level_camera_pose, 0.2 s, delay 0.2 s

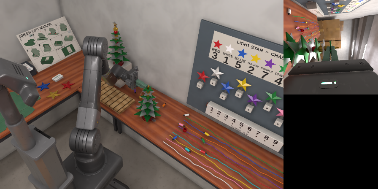R 16 879 1017, 76 0 -65, 0 -100 0, 4. Base. Camera 1112, 0 68 73, 100 0 0
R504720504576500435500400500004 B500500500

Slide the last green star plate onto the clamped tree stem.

R504720504576501435501400499019
